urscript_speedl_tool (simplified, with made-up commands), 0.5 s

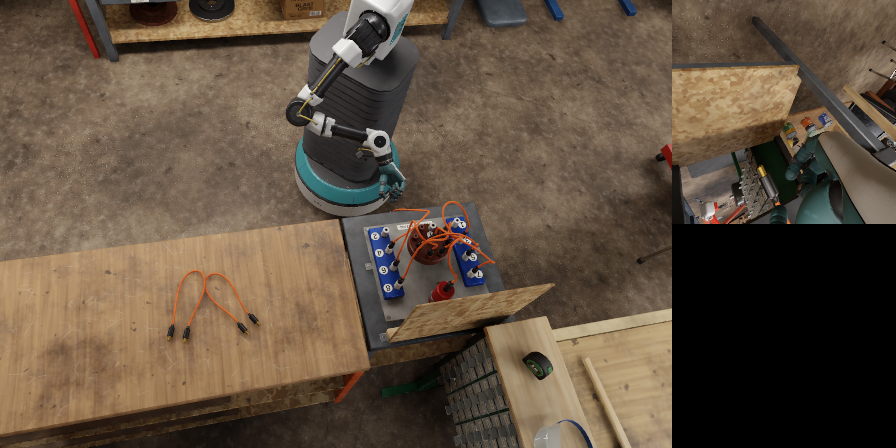R 348 1571 897, -8 21 -97, 73 68 8, 16, tips 17 25 106, 17 69 108, 7 43 74, -10 40 66, -21 39 59. Base. Camera 2387, 9 89 45, 100 -10 0

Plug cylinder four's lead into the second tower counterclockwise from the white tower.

speedl(in_tool([-0.010, 0.017, 0.017, -0.14, 0.30, 0.60]), a=5)
rq_move(211)
set_thumb([0.000, 0.000, 0.000])
set_index([0.000, 0.000, 0.000])
set_middle([0.000, 0.000, 0.000])
set_ring([0.000, 0.000, 0.000])
set_little([0.000, 0.000, 0.000])
set_base([0.000, 0.000, 0.000])
